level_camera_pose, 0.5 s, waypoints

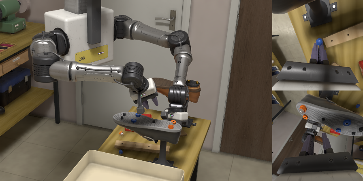R 81 711 1452, 42 81 41, -90 44 5, 28. L 193 912 1550, -4 94 -34, -70 21 68, 4. Base. Camera 1004, 1 42 91, 100 -3 0
R520678613542581541410544505028 L548728638496594466430521568004 B500500500

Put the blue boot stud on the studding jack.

R516673618541581541447558438028 L536705638466580450427510567000
